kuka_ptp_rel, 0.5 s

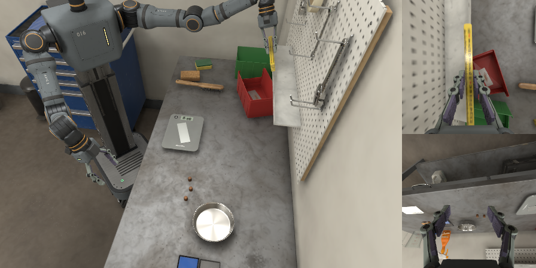R joints 38 10 89 25 -105 -28, 634 -215 150, 36 25 -90, -57 82 0, 81. L joints 82 44 38 27 -102 -80, 609 604 340, 45 -6 -89, -66 -69 -29, 16. Torso joints 777. Camera 1287 -268 1003, -53 39 -76, 59 81 0

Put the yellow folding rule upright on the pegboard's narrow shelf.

R: PTP_REL {A1 -0.06, A2 0.08, A3 0.09, A4 0.10, A5 -0.01, A6 0.03}
L: PTP_REL {A1 -0.42, A2 0.49, A3 -4.54, A4 0.20, A5 5.11, A6 -3.27}
L: GRIP(6.7)
